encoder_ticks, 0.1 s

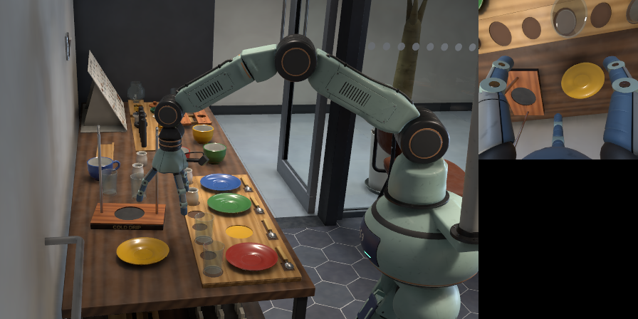R joints 9 51 67 1 56 -68, 617 -106 137, 0 -1 -100, 53 85 -1, 142, tips 0 -82 147, 71 41 146, -71 41 146. Torso joints 304. Base. Camera 588 1339 834, -10 -92 -37, -99 9 5
2155,2624,2815,2054,2689,1278,142,0,-82,147,71,41,146,-71,41,146,304,0,0,2048

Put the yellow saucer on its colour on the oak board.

2116,2684,2702,2053,2737,1323,142,0,-83,146,71,41,146,-71,41,146,304,0,0,2048
